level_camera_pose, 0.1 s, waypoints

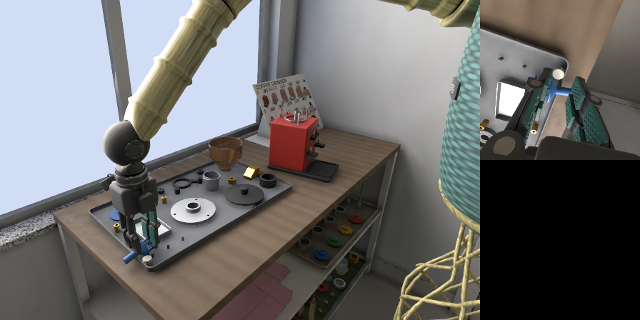R -216 463 582, 0 100 2, -67 2 -74, 31. Base. Camera 1327, 0 42 91, 100 -1 0
R446616396500600502433502426031 B500500500

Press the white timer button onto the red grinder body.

R446616396500600502422501437031
